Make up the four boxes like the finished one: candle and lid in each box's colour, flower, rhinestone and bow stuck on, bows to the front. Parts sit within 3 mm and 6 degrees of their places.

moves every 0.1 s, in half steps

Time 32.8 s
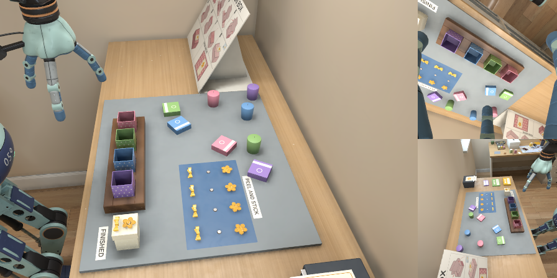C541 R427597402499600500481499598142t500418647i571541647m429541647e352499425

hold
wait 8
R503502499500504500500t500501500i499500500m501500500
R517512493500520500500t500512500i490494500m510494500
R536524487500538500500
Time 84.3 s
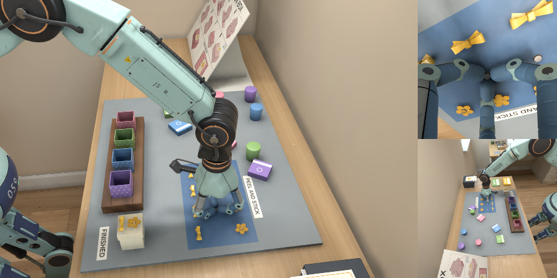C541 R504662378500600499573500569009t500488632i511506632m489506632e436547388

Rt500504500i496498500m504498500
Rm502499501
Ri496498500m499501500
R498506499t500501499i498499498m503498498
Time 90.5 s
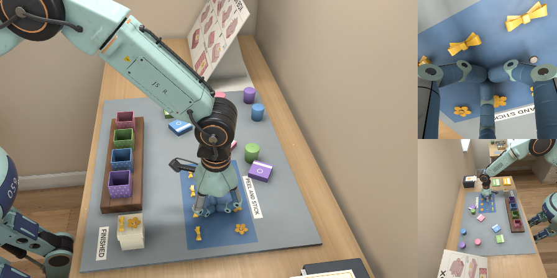C541 R504662379500600500573500569004t500490632i509505633m491505633e436547388

hold
hold
R500504500
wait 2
R500502500
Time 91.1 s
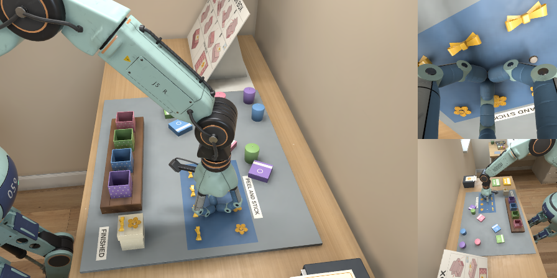C541 R504662379500600500573500569004t500490632i509505633m491505633e436547388

hold
hold
R501500498
hold
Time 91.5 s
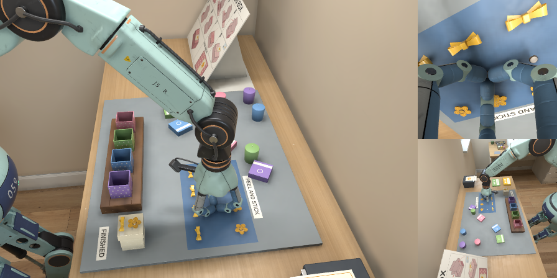C541 R504662379500600500573500569004t500490633i509505633m491505633e436547388

R500500500
R500498500
R500496500
R500494500
R498494499
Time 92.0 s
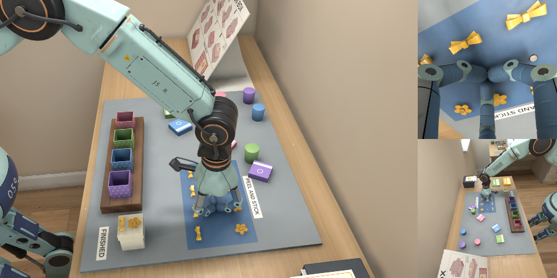C541 R504661379500600500573500569004t500490633i509505633m491505633e436547388

hold
hold
R506498500
R537486504
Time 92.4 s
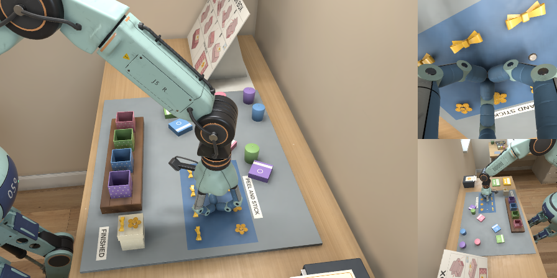C541 R504660379500600500573500569004t500490633i509505633m491505633e436546388

R564476504
R558490504
R535508501
R515510501
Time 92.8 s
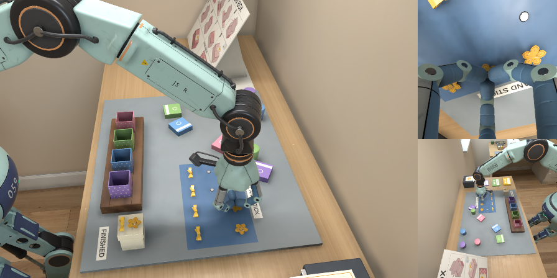C541 R515658379499600500573500569004t500490633i509505633m491505633e440555388

hold
R500502500
hold
hold
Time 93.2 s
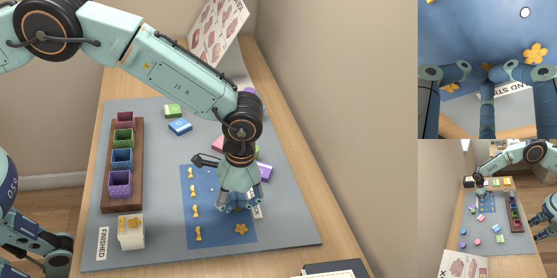C541 R516659379500600500573500569004t500490633i509505633m491505633e440556388

R500504500
R500508500
R500510500
R500508500
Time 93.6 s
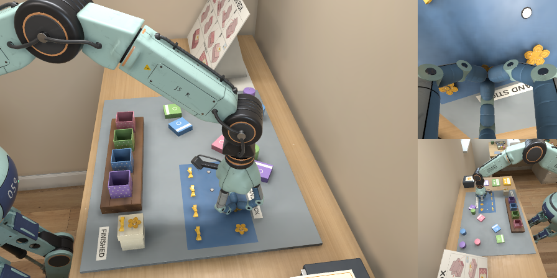C541 R516660379500600500573500569004t500490633i509505633m491505633e441557388

R500508500
R500508500
R500510500
R500500500
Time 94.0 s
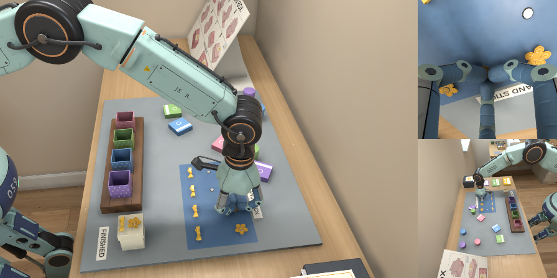C541 R516661379500600500573500569004t500490632i509505633m491505633e441557388

hold
hold
hold
hold
hold
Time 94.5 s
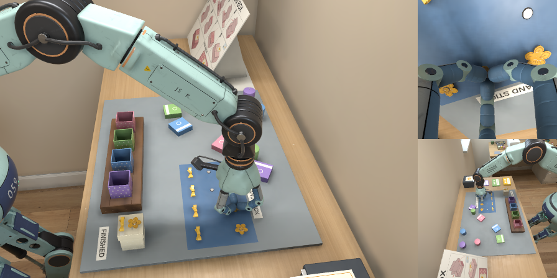C541 R516661379500600500573500569004t500490633i509505633m491505633e441557388

Rt500508494i488494491m512493491
Rt500502499i497498498m503498498
Rt500498500i501501500m499501500
Rt500496500i503502500m497502500
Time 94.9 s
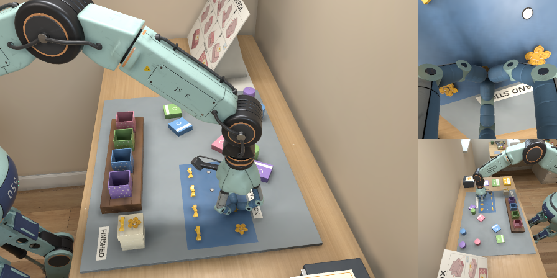C541 R516661379500600500573500569004t500490633i509505632m491505633e441557388

Rt500493500i506504500m494504500
hold
Rm496502500
hold
hold
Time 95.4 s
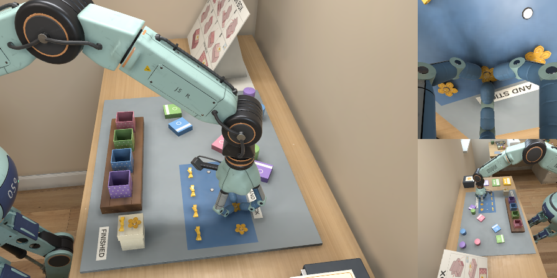C541 R516661379500600500573500569018t500483633i514508633m485508633e441557388

hold
R500498500
R500490500
R496486501
R482492505
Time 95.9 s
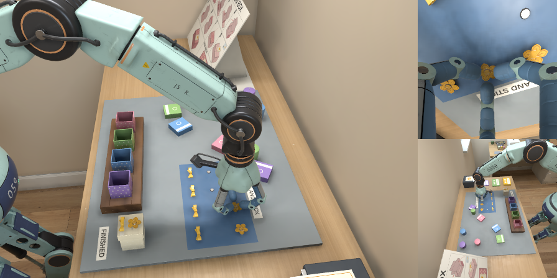C541 R515659379500600500573500569018t500483633i515509633m485508633e440555388

R472498508501500498500
R483502507
R495506503
R500508500
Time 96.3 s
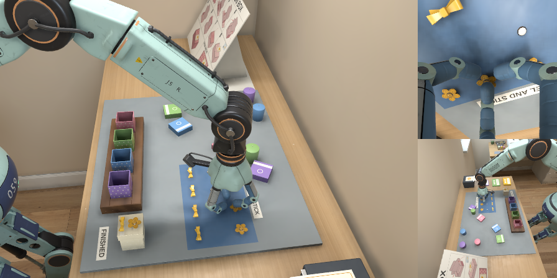C541 R512660381501600500573499569018t500483633i515509633m485508633e438552389

R501508498
hold
hold
R500496500
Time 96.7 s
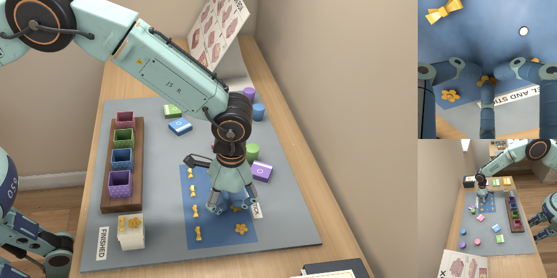C541 R512660380501600500573499569018t500483633i515509633m486508632e439552389

R496488505m499500502
R482472523
R467462542m500500501
R460464552m500500499
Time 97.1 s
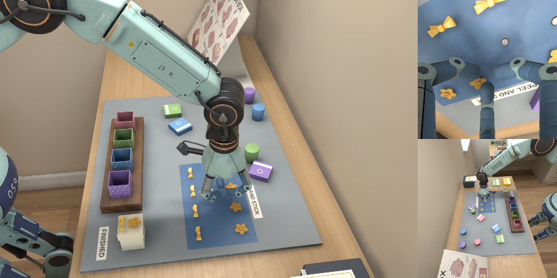C541 R508655385501600500573499569018t500483633i515509633m485509633e435545391

R460478550
R474502534
R489522515499500502500
R496522505
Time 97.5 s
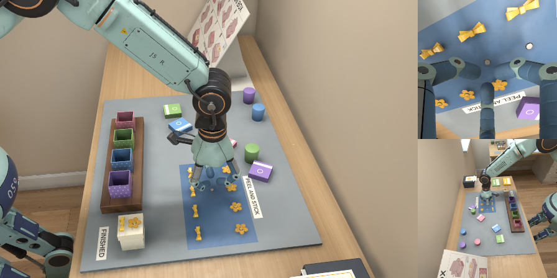C541 R502655393500600500573500569018t500483633i515509633m485508632e433541395

hold
hold
hold
R500512500
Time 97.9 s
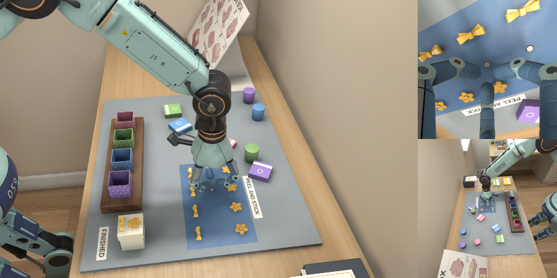C541 R502656393500600500573500569018t500483633i515509633m485508632e433541395

R500524500
R500528500
R500524500
R498518499
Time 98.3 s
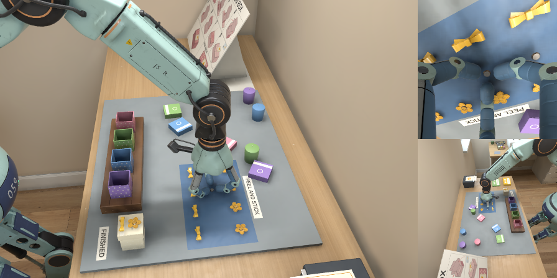C541 R502661393500600500573500569018t500483633i515509633m485508632e435544395

R500512500
hold
hold
Rt500504500i496498500m504498500
hold
